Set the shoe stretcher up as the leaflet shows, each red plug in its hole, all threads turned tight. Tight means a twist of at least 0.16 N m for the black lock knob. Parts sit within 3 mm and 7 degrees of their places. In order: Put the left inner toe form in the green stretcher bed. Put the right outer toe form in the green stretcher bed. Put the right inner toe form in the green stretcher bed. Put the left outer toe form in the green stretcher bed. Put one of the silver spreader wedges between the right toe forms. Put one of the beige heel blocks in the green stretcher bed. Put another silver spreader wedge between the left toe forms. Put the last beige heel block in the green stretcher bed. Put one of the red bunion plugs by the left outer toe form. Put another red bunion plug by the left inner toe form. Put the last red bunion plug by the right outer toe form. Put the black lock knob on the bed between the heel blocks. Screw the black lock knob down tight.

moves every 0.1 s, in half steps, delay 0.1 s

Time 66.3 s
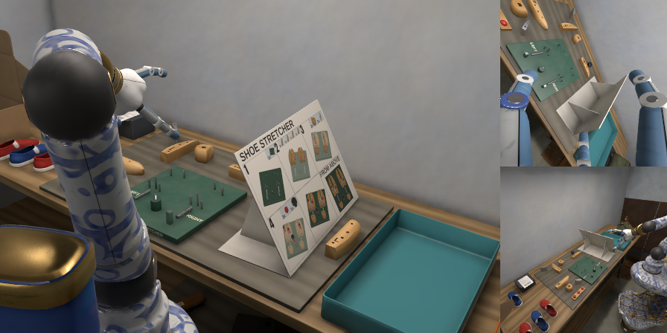C526 R454597508532560573591460493142t500418647i571541647m429541647e458548386

hold
B502503497
B508510489
B516519478
B524528467
B531535458
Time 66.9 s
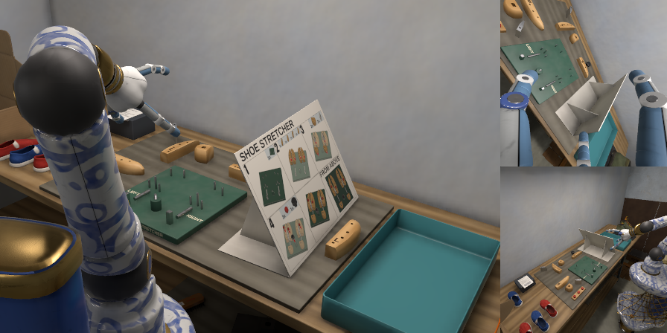C526 R454597513535560572591460489142t500418647i571541647m429541647e454548389

B537541451
B541545446
B543547444
B543547443
B542547444
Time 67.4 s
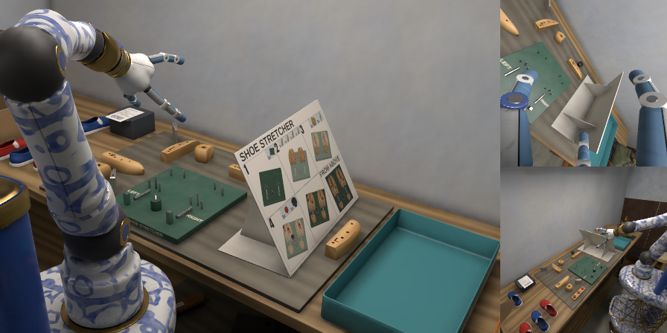C526 R458597537549560564587460471142t500418647i571541647m429541647e435548414

B538543448
B534539454
B529532461
B521524471
B513515482
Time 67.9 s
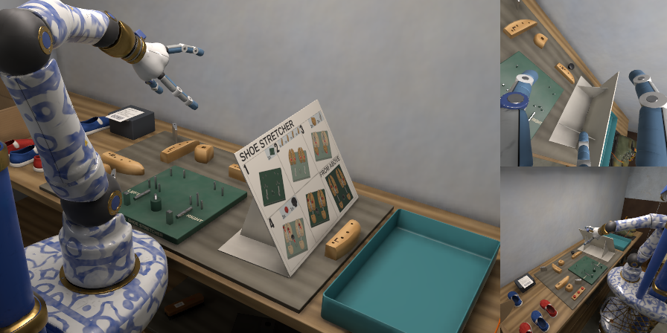C526 R465597558559560554581460457142t500418647i571541647m429541647e421548442

B506507492
hold
hold
hold
hold
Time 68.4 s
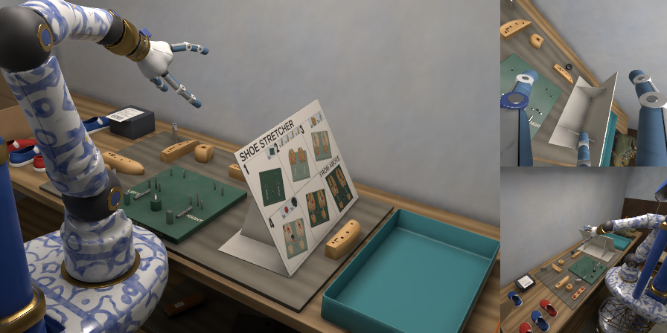C526 R467597560560560553580460455142t500418647i571541647m429541647e419548447

hold
hold
R502498501
R515496505500506504500
R536492513499514511500
R561488520500524518500e511484556
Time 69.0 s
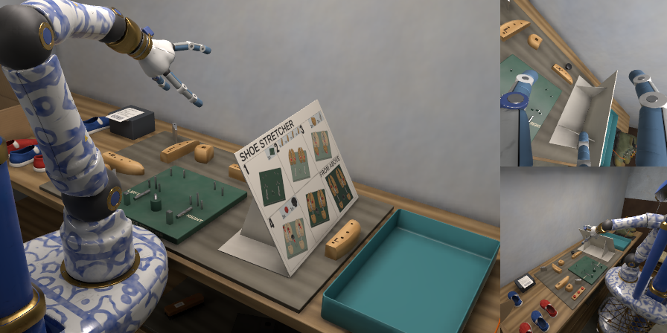C526 R469596560560561551579462452142t500418647i571541647m429541647e419547448

R590486525502532525500e520482576
R617486524503540530500e534482591
R644488519504546533500e553488602
R664494509506548534500
R677502495511548534500
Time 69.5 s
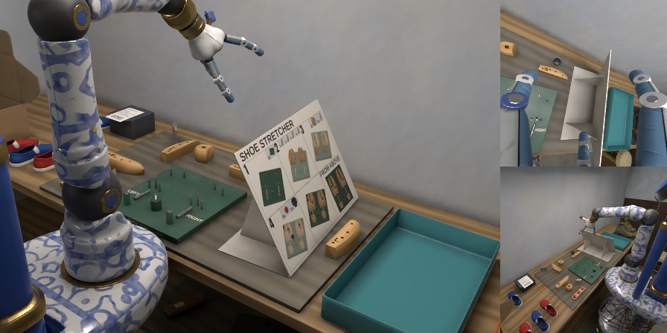C526 R499593566556577531565483426142t500418647i571541647m429541647e428543470

R683508478513546533500
R681514463513542528500
R665518454514536522500e605532549
R649518446514532518500
R623518445514526513500
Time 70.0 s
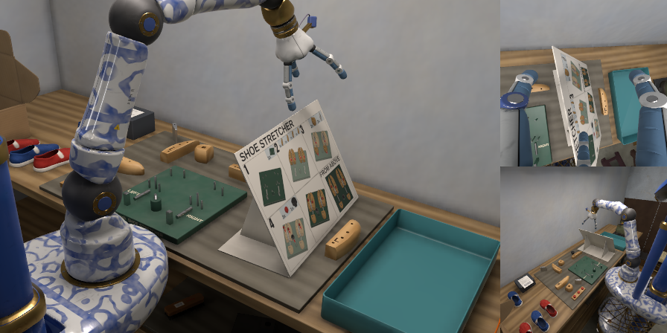C526 R545597558542588521533507406142t500418647i571541647m429541647e454549492

R589516456511518510500
R559510468507510503500
R530506483504506502500
R507500494
hold
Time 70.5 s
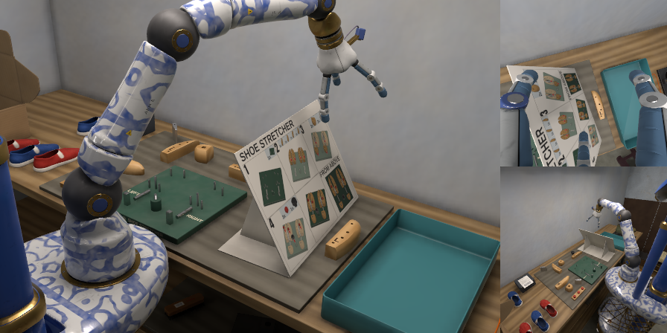C526 R563600549538590522521515403142t500418647i571541647m429541647e470556494

hold
hold
R501500489496492498500t500505500i496498500m504498500
R504500473492482498500t500511500i491495500m509495500
R508498455486470498500t500512500i490494500m510494500
R509500443482462496500t500510500i491495500m509495500
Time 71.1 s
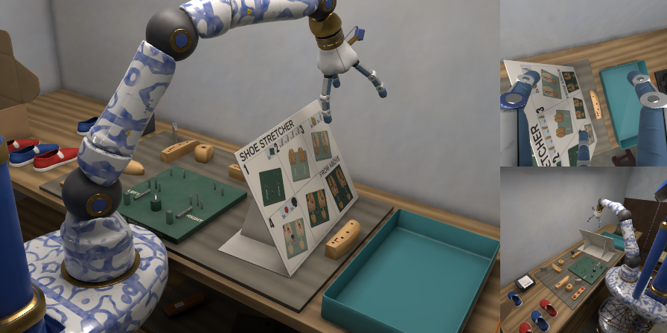C526 R563600546538590522527512404138t500423647i567538647m433538647e470555493

R510510432478456494500t500507500i491495500m509495500
R513524426478452496500t500505500i491495500m509495500
R513550431480454500500t500505500i491495500m509495500
R511572439484458501500t500506500i491495500m509495500
R508590451489464506500t500507500i491494500m509494500
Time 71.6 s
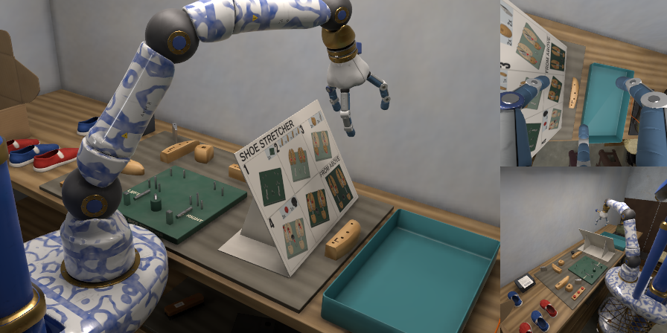C526 R566606529532593520563495422107t500436647i552530647m448530647e471554486

R506602459490470511500t500508500i491494500m509494500
R506610469494478513500t500508500i492495500m508495500
R505616476497482512500t500508500i496498500m504498500
R503618484500488509500t500508500i497498500m503498500
R501620487501492507500t500508500
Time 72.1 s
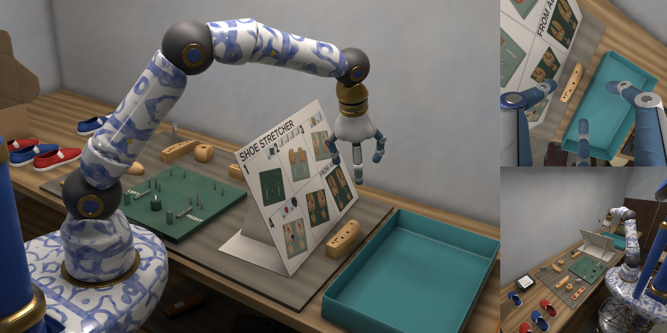C526 R568634519519596520581496442081t500448647i541523647m459523647e480559483

R500614491500494504500t500504499i489494498m511494498
R500604496499496502500i499500500m501500500
R499580497499498502500t500501500i501501500m499501500
R498558499
R500530500
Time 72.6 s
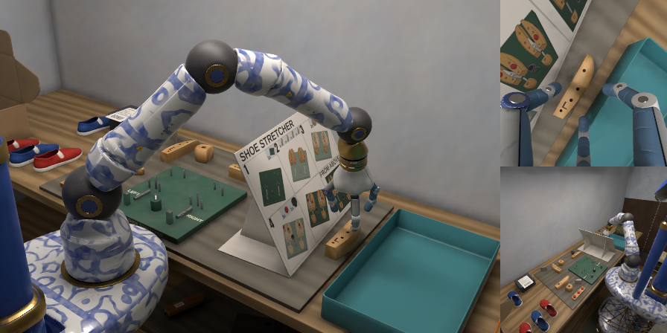C526 R568663517514597521584500446071t500454646i537521647m463521647e489567483

hold
hold
hold
hold
R501516498
R503534499498502499500
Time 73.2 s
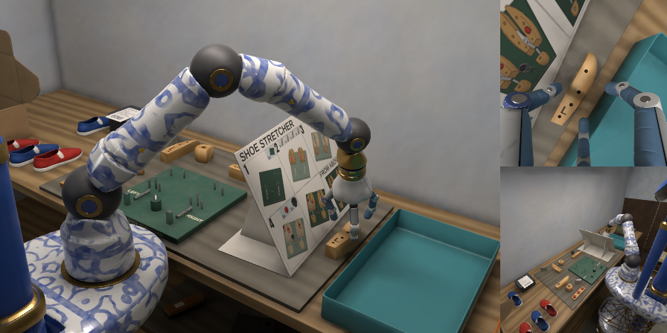C526 R568667517514597521584499446073t500455647i539522647m461522647e491568483

R503544499
R500544500
R500534500
R500524500
R499512502
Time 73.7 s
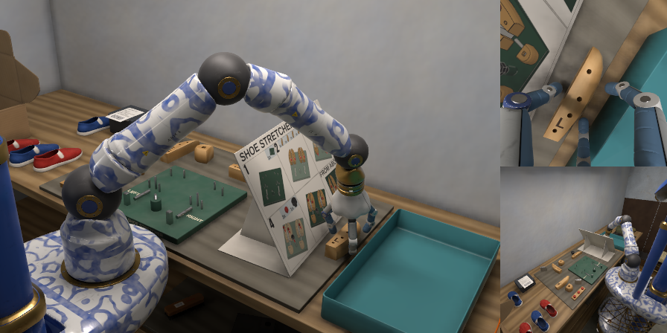C526 R569677516514597520584499445073t500455647i539522647m461522647e494572484

hold
R498500499
hold
hold
hold
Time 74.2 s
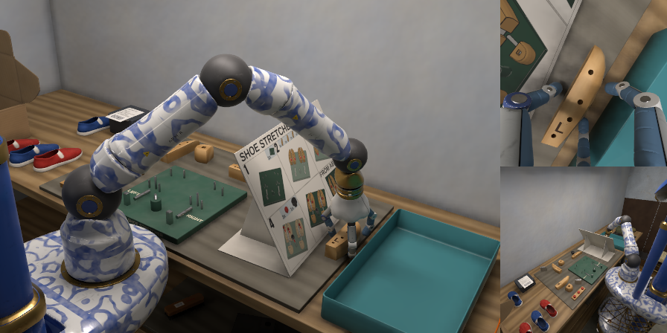C526 R568679516514597520584499445073t500455647i539522647m461522647e495573484

Rt500505500i496498500m504497500
hold
Rt500505500i496498500m505497500
Rt500505500i495497500m505498500
Rt500506500m501500500
Rt500506500i495497500m499500500
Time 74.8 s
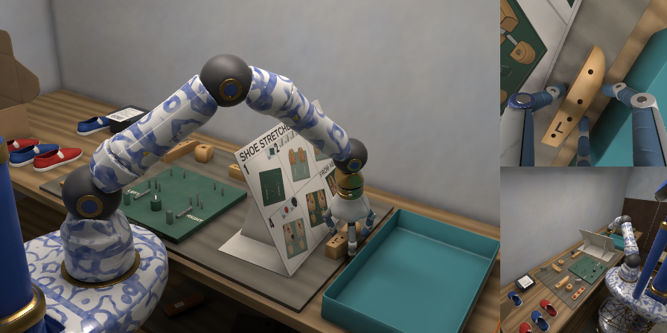C526 R568679516514597520584499445062t500462647i534520647m466520647e495573484

Rt500506500i495497500
Rt500506500i495497500
Rt500502499i498499499m502498499
Rt500504498i495496498m507496498
Rt500507498i492494497m510494498
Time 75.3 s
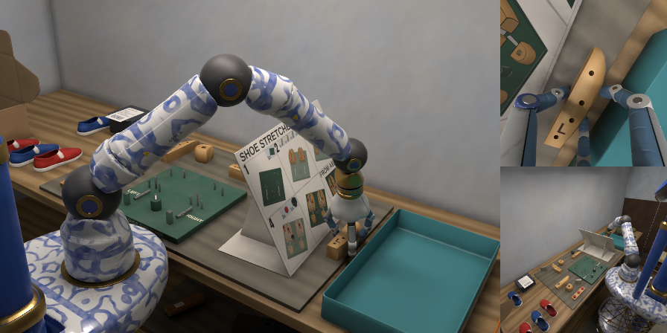C526 R568679516514597520584499445056t500467647i529518647m465520647e495573484

Rt500507498
Rt500508498i493494498m505495499
Ri495494498m502496499
Rt500507498i496494499
Ri497493499
hold
R500488500m501495500
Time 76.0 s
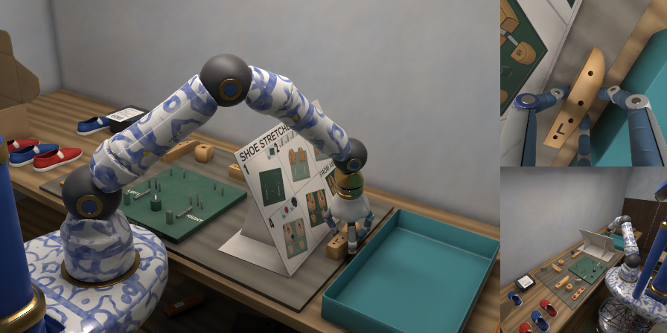C526 R568678516514597520584499445049t500468647i526517646m471518646e495573484

R500470500
R496444505t500508498i498493498m500495500
R489416508
R478398514
R468388520498498499500
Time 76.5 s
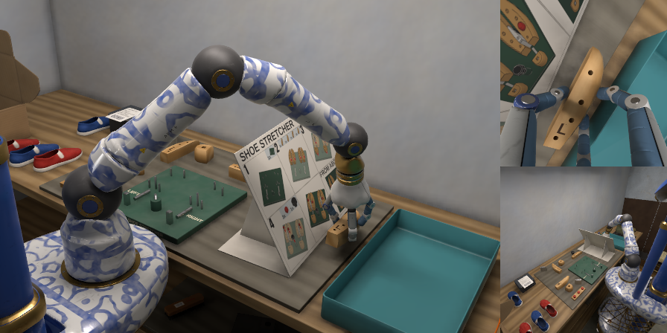C526 R567667517514597520584499446048t500467647i525516646m471517646e490568484

R459386527e439452498
R452384532498498499500
R450388532498498499500
R446388534498498499500
R443390537498498499500
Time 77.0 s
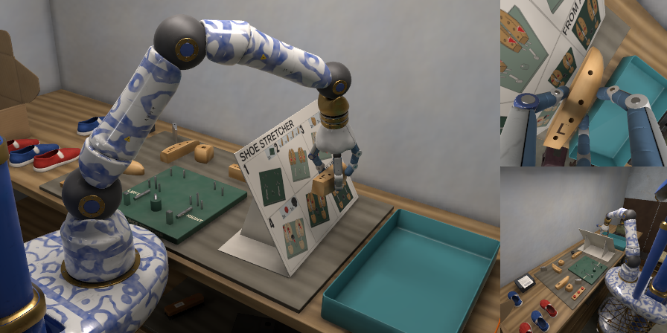C526 R556637524516597519585496447049t500467647i525516646m471517646e473555484

R440394538498498499500
R436400543498498499500i499494499m500495499
R429408548498500499500
R418426552498500499500
R404448559500500500500
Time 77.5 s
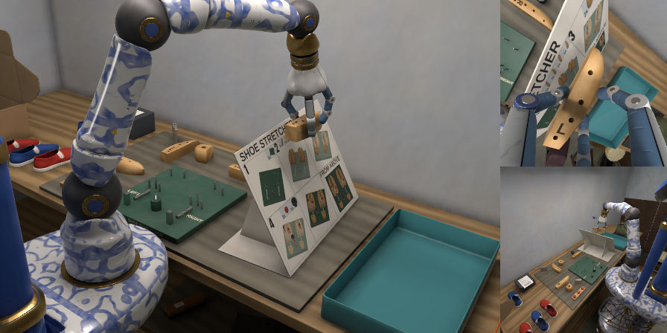C526 R539610535517597517585494448049t500467647i525516646m471517646e457548484

R396478562501500503500
R396508562503502504500
R396532562505502504500
R398546556503502504500
R401556551500502504500
